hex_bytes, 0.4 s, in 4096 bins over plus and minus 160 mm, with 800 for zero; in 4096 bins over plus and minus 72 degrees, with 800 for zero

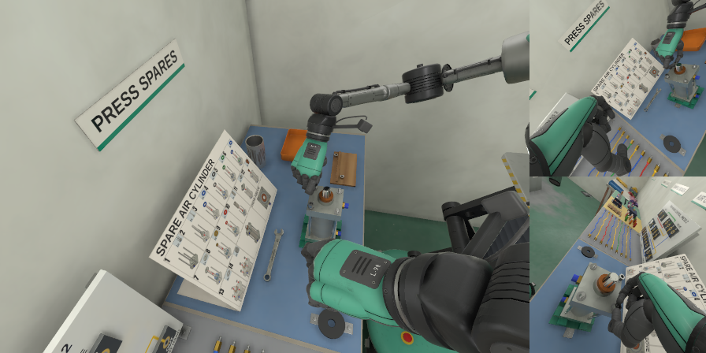R 80 546 439, 1 100 -1, -47 0 -88, 2, tips 18 34 106, 18 58 107, 7 43 67, -9 40 60, -21 40 54. L 69 367 116, -1 100 0, 77 1 -64, 32, tips 16 -15 108, 16 -79 108, 6 -43 74, -10 -40 66, -21 -39 59. Base. Camera 729, -7 74 67, 100 10 0

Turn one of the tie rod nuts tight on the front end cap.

7F67D97FB7FE802C67FFF8008008008008008008018017E180180B7F17F980A7E2800800800800800800ABB800800800800800800800800800800800800800800800800800800
